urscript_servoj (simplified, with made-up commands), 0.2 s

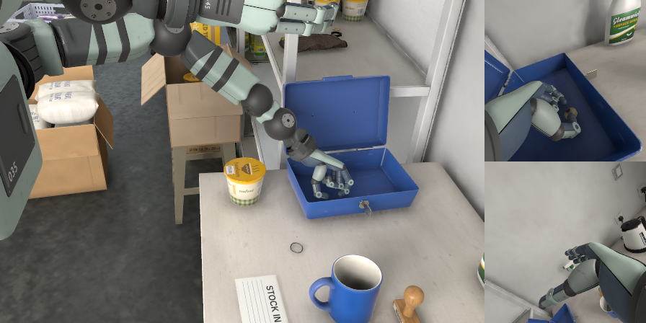R joints 151 44 81 121 66 20 74, 504 -103 546, 66 75 -9, 73 -66 -17, 81, tips 13 -10 103, 18 89 104, 3 90 105, -11 90 102. L joints 93 27 41 63 4 -2 -14, 682 179 16, 9 -53 -84, -98 -21 3, 13, tips 14 -21 91, 15 -55 93, 5 -38 54, -8 -36 48. Torso joints 738. Camera 402 -621 680, 8 82 -57, 100 -9 1
right: servoj([2.6368, 0.7698, 1.4134, 2.1147, 1.1507, 0.3449, 1.2875])
right: rq_move(0)
right: set_thumb([0.013, -0.010, 0.103])
right: set_index([0.018, 0.089, 0.104])
right: set_middle([0.003, 0.090, 0.105])
right: set_ring([-0.011, 0.090, 0.102])
left: servoj([1.6202, 0.4772, 0.7213, 1.0989, 0.0639, -0.0370, -0.2377])
left: rq_move(213)
left: set_thumb([0.014, -0.021, 0.091])
left: set_index([0.015, -0.055, 0.093])
left: set_middle([0.005, -0.038, 0.054])
left: set_ring([-0.008, -0.036, 0.048])
set_torso([0.738])

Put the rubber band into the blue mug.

left: rq_move(203)
left: set_thumb([0.013, -0.020, 0.091])
left: set_index([0.014, -0.059, 0.092])
left: set_middle([0.005, -0.037, 0.060])
left: set_ring([-0.008, -0.034, 0.054])
